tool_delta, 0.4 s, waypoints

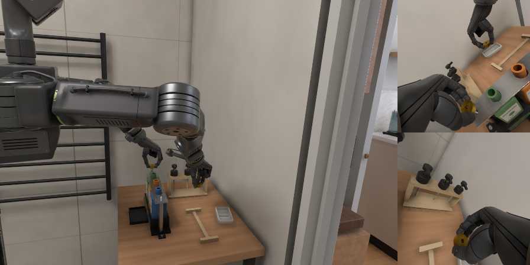R 15 392 864, 1 100 1, 48 -1 88, 17, tips 13 23 104, 20 52 105, 6 54 105, -8 35 47, -18 35 43. L -171 366 965, 0 100 0, -96 0 -27, 17, tips 13 -24 105, 20 -54 105, 6 -53 105, -9 -36 47, -19 -35 43. Base. Camera 517, 1 23 97, 100 -4 0

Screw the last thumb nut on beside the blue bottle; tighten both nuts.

R535378459501501456485t502521493i498491497m499489495r499501499l501499500 L500501500500500500486t503479493i498513495m500508496r501501501l501501501 B500500500
